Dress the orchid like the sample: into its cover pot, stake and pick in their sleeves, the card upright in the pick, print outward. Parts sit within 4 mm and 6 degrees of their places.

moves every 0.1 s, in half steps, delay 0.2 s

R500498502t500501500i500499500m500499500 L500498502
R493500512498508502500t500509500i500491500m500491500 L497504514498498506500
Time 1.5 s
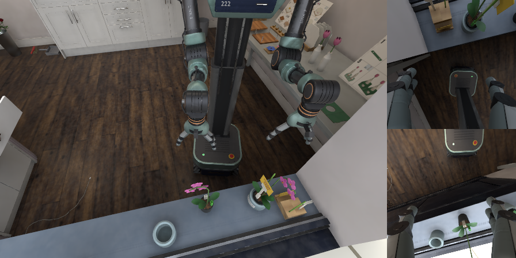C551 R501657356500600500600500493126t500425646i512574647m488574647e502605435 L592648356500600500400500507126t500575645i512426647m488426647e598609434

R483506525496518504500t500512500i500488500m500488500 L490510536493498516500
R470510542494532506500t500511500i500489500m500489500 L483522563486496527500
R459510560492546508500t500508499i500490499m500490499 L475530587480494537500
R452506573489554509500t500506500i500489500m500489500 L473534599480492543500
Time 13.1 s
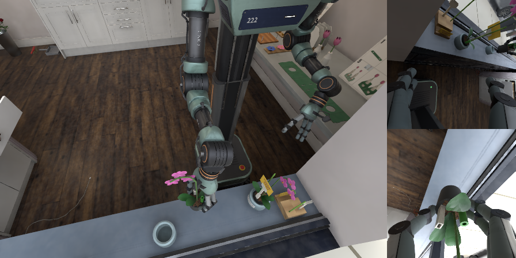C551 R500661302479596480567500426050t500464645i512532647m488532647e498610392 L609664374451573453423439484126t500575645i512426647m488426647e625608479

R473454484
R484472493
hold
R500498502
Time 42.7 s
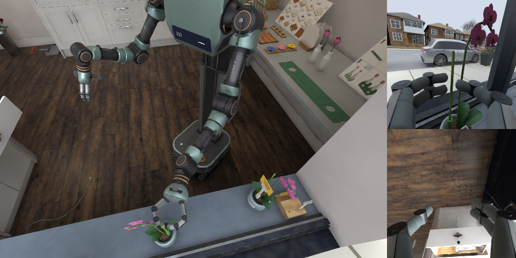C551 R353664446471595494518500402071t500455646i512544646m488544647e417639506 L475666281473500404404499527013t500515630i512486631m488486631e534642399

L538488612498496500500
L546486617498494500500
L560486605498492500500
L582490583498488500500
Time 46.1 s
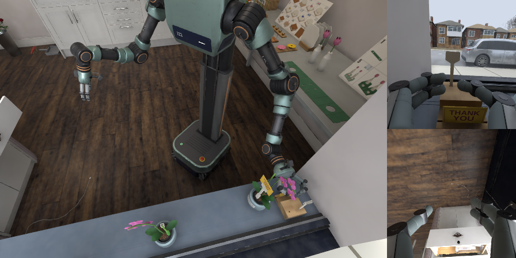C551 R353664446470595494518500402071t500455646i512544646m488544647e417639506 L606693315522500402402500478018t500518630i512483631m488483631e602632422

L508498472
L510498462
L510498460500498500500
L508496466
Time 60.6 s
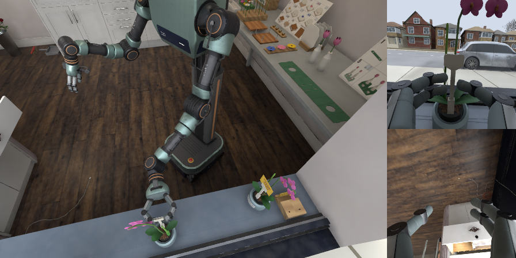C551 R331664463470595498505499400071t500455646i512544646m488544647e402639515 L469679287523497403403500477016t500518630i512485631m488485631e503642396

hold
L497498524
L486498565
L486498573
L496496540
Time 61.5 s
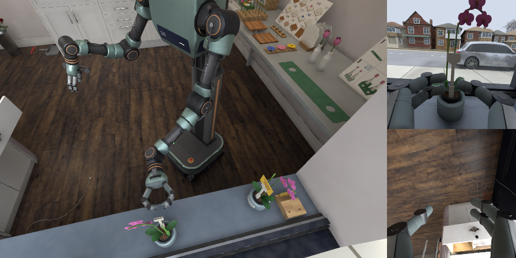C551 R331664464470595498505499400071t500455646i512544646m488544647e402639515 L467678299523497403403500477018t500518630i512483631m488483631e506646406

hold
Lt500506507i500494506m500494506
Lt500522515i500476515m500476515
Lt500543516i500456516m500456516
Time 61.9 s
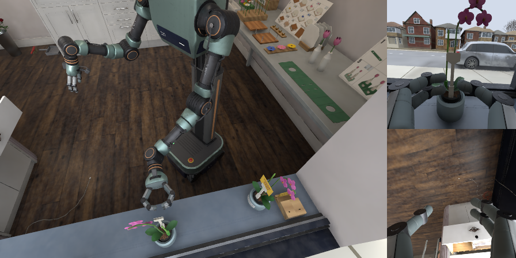C551 R331664463470595498505499400071t500455646i512544646m488544647e402639515 L467678298523497403403500477018t500518630i512483631m488483631e506646406

Lt500545509i500452508m500452508
Lt500535501
Li500483498m500483498
Lt500508498
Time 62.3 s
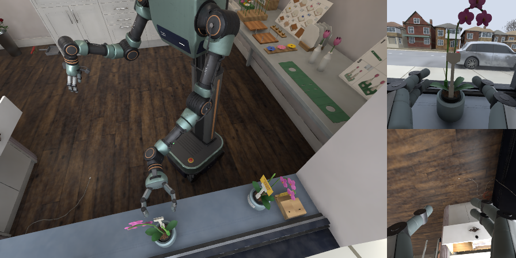C551 R331664463470595498505499400071t500455646i512544646m488544647e402639515 L467679298523497403403500477097t500557648i512443649m488443649e506646406

hold
L504498506t500496500i500505500m500504500
L511500525t500488500i500512500m500512500
L523504549t500488500i500511500
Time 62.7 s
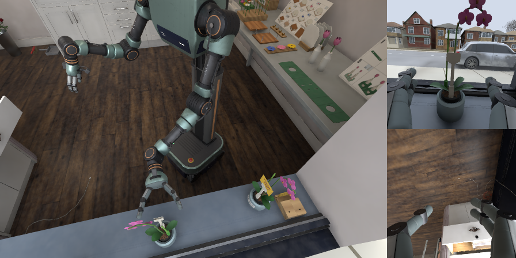C551 R331664463470595498505499400071t500455646i512544646m488544647e402639515 L467678298523497403403500477126t500575646i512426647m488426647e506646406

L546510575t500490499i500511499m500510499
L567512590498500500500t500493499i500511499m500510499
L588516583t500495500i500511500m500511500
L602518568t500495500i500511500m500512500
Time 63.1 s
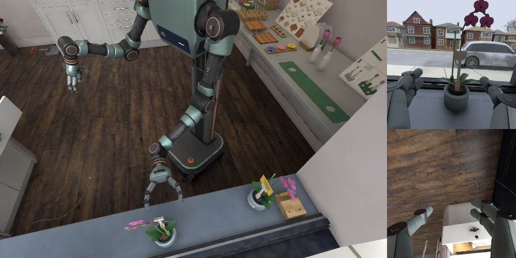C551 R331664463470595498505499400071t500455646i512544646m488544647e402639515 L472680308522498403403500478106t500562646i512439647m488439647e512650415

L612518546t500494500i500506500m500505500
L618520535t500492500i500505500m500505500
L619520529i500501500m500501500
L623522529t500500501i500504500m500504500
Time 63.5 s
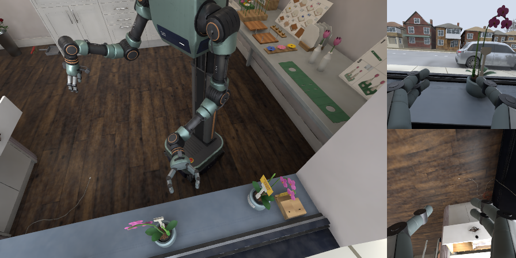C551 R331664464470595498505499400071t500455646i512544646m488544647e402639515 L492684322522497403402500478087t500555646i512452647m488451647e532652429

L623520529t500501500i500501500m500502500
L619520529m500501500
L619520529t500495500i500503500m500503500
L619520527498498500500t500496500i500499500m500501500
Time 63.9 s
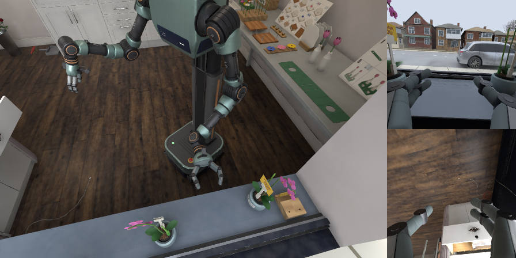C551 R331664463470595498505499400071t500455646i512544646m488544647e402639515 L518688328522497403402500478081t500552646i512455646m488454647e553647432

L621520529t500496500i500502500m500502500
L621520529i500498500m500499500
L621520529500498500500i500499500
L621522527
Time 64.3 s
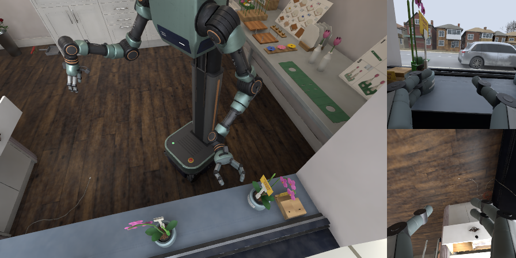C551 R331664463470595498505499400071t500455646i512544646m488544647e402639515 L543693333522496403403500478076t500548646i512455646m488455647e569640433

L617520522
L617520514
L622520499
L617518484
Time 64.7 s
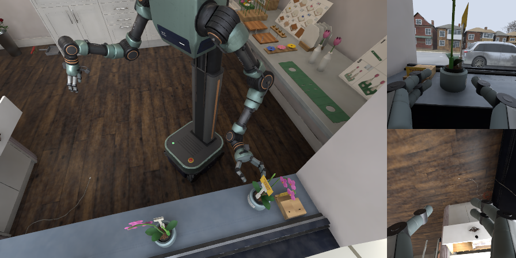C551 R331664463470595498505499400071t500455646i512544646m488544647e402639515 L569697339523496403403500477075t500547646i512455646m488455647e578633432

L595514477
L565510478
L533504486
hold
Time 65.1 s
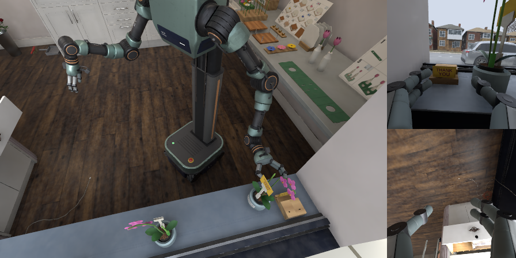C551 R332664463470595498505499400071t500455646i512544646m488544647e402639515 L593701336522496403403500478075t500547646i512455646m488455647e580631425

L500498502
hold
hold
hold
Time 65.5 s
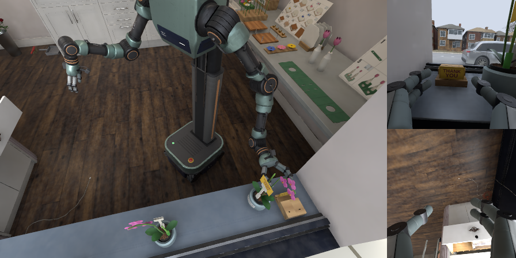C551 R331664463470595498505500400071t500455646i512544646m488544647e402639515 L597702334523496403403500477075t500547646i512455646m488455647e579632423

hold
L498500502
hold
hold
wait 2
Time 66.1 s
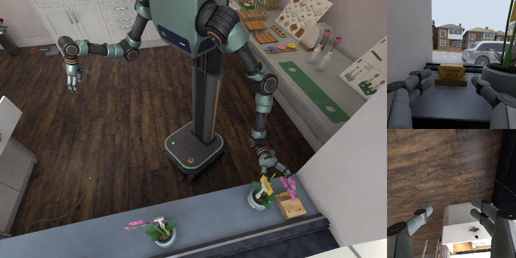C551 R331664463470595498505500400071t500455646i512544646m488544647e402639515 L596702334523496403403500477075t500547646i512455646m488455647e579632423

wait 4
L505498486496500500500
L510498472494500498500
L512498463494500498500
L512498459
L510498466
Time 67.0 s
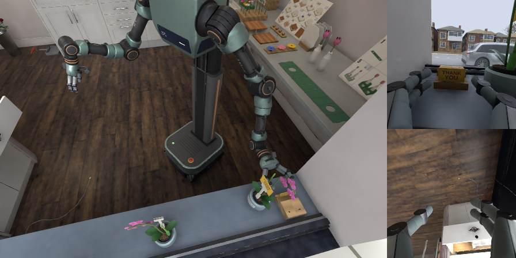C551 R331664463470595498505499400071t500455646i512544646m488544647e402639515 L598702330523493403403500477075t500547646i512455646m488455647e576634421

L507500476
hold
L502498498
L502498502
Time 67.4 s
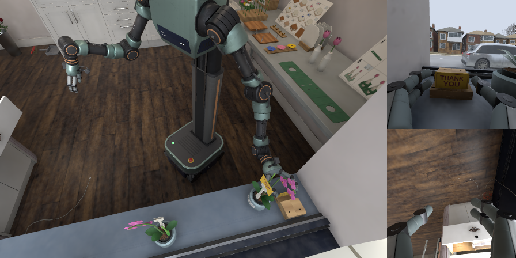C551 R331664463470595498505500400071t500455646i512544646m488544647e402639515 L599702323523492403403500477075t500547646i512455646m488455647e572636414

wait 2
L500498500
L500496498t500497500i500504500m500504500
Lt500496500i500505500m500505500
Li500505500m500505500
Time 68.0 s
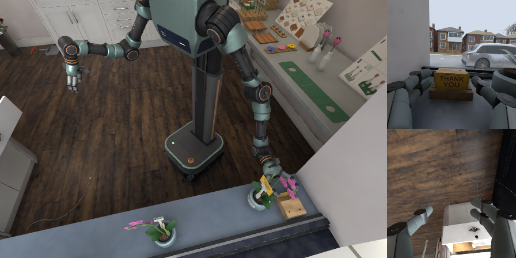C551 R331664463470595498505500400071t500455646i512544646m488544647e402639515 L599702323523492403403500477075t500547646i512455646m488455647e571636414

Lt500496500i500505500m500505500
Lt500496500i500505500m500505500
Lt500496500i500505500m500505500
Lt500499500i500501500m500501500
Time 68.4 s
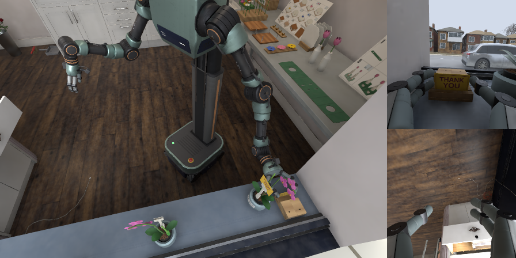C551 R331664463470595498505500400071t500455646i512544646m488544647e402639515 L599702322523492403403500477065t500542646i512460647m488460647e572636414

Lt500498500i500501500m500501500
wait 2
L500486502498500500500
L500472504
L502462504
L500460506
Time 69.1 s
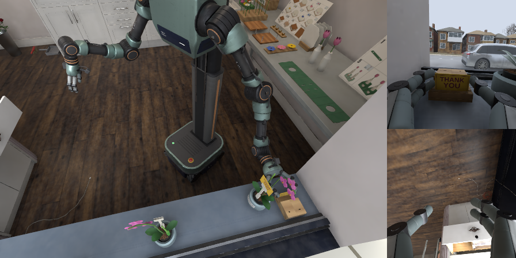C551 R331664463470595498505500400071t500455646i512544646m488544647e402639515 L599701323523492403403500477064t500542646i512461647m488461647e573636414

L500472504
hold
hold
L500498502
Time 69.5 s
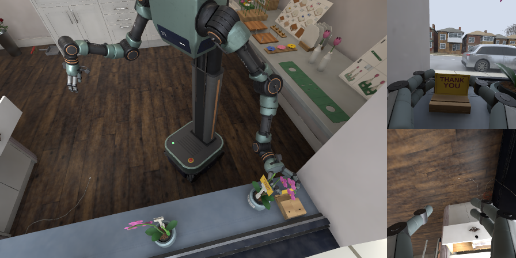C551 R332664463470595498505500400071t500455646i512544646m488544647e402639515 L599694323523492403403500477064t500542646i512461647m488461647e581629417

hold
L498498506
L485494517
L468490534
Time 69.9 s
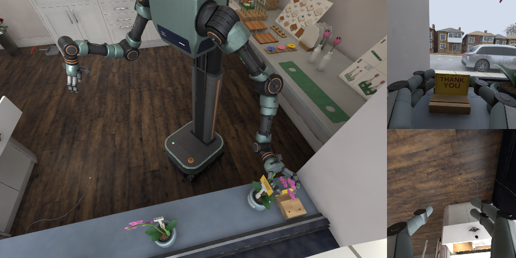C551 R331664463470595498505500400071t500455646i512544646m488544647e402639515 L599694323523492403403500477064t500542646i512461647m488461647e581629417

L447486553
L426482564502500500500
L413476555
L406472541
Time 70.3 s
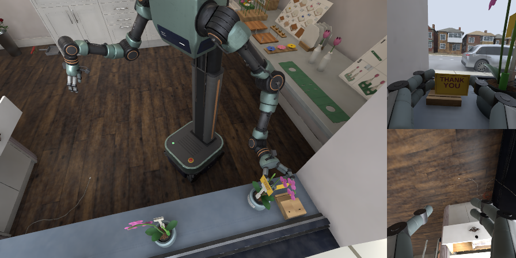C551 R332664463470595498505500400071t500455646i512544646m488544647e402639515 L592693330523492403403500477064t500542646i512461647m488461647e584626422

L399470520
L398470502500502500500
L399468486502502502500
L397468480
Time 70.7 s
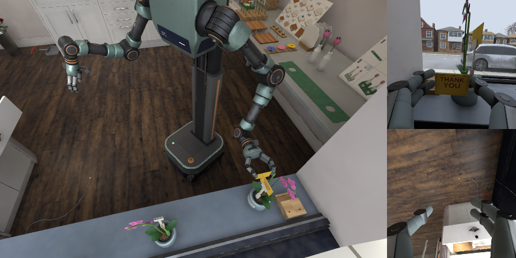C551 R331664463470595498505499400071t500455646i512544646m488544647e402639515 L572687339524493403403500476064t500542646i512461647m488461647e586625430

L399468476
L401468479500500500500
L399468478502500500500
L399468478
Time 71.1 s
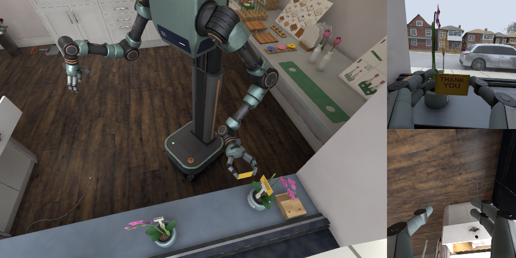C551 R331664463470595498505500400071t500455646i512544646m488544647e402639515 L550681335523494403403500477064t500542646i512461647m488461647e580631432

L399466476
L399468476502502500500
L401468479
L401468479
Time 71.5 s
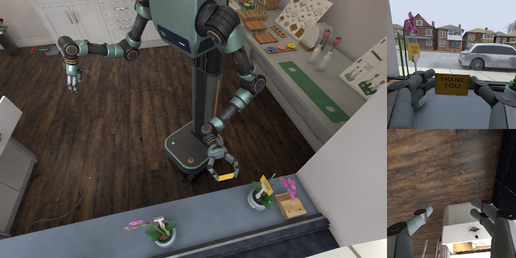C551 R331664463470595498505499400071t500455646i512544646m488544647e402639515 L529674330524495403403500476064t500542646i512461647m488461647e568640433

L401468479502500500500
L401468479
L401468477502502502500
L401468473
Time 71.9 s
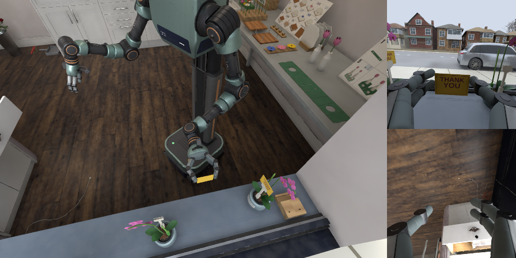C551 R331664463470595498505500400071t500455646i512544646m488544647e402639515 L507668326524497403403500476064t500542646i512461647m488461647e550648433

L408470463
L415472449502500500500
L428472430
L445476415
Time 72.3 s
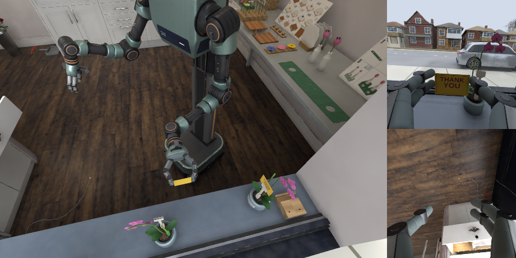C551 R331664463470595498505499400071t500455646i512544646m488544647e402639515 L485661319524498403403500476064t500542646i512461647m488461647e530652429

L461482406
L473484404
L484486419502502502500
L491488441
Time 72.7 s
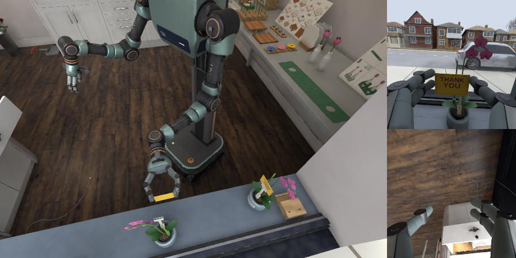C551 R331664463470595498505499400071t500455646i512544646m488544647e402639515 L472657302524498403403500476064t500542646i512461647m488461647e516650413

L496494472502500500500
hold
hold
hold
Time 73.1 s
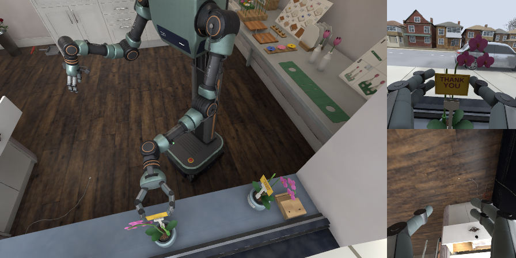C551 R331664463470595498505500400071t500455646i512544646m488544647e402639515 L469655289524499403403500476064t500542646i512461647m488461647e511646402

hold
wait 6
L502498502
L500500504
L498502506
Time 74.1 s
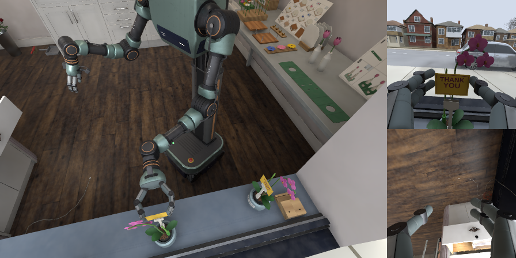C551 R331664463470595498505499400071t500455646i512544646m488544647e402639515 L469655289524500403403500476064t500542646i512461647m488461647e511646402

L500506504
L502508502
L502510500
L502510500
